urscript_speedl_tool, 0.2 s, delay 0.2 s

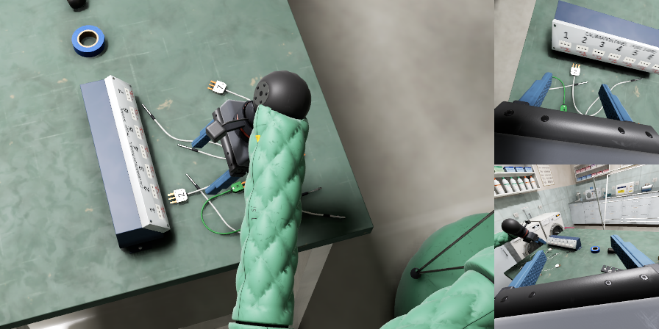R 78 1066 1159, -66 7 -75, -75 -3 66, 110. L -11 1260 596, -55 82 -16, -28 0 96, 80. Camera 2218, 4 90 43, 100 -5 0

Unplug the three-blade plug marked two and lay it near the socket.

speedl(in_tool([-0.004, 0.004, 0.000, 0.00, 0.00, 0.00]), a=5) # right
rq_move(0) # right
speedl(in_tool([-0.001, 0.003, -0.001, 0.00, 0.00, 0.00]), a=5) # left
rq_move(70) # left
